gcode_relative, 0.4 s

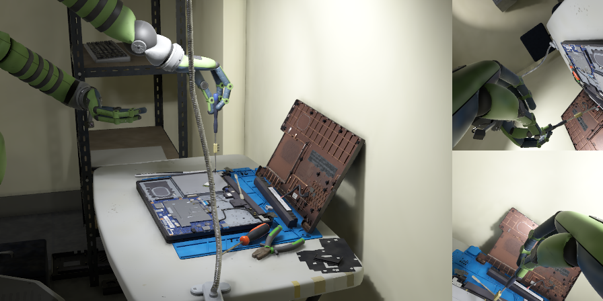R 701 -288 234, 34 2 -94, 93 9 34, 1, tips 18 33 147, 24 48 142, 6 50 141. L 532 -168 200, 90 -43 0, 43 90 1, 26, tips 15 -20 147, 23 -62 144, 7 -62 144. Camera 354 -1687 597, 25 92 -31, 97 -26 0

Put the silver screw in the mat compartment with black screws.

T1 G91 G1 X64.5 Y59.8 Z0.6 A0.4 B-0.2 C4.4 S0.0
T2 G91 G1 X0.0 Y0.0 Z0.0 A0.0 B0.0 C0.0 S26.7
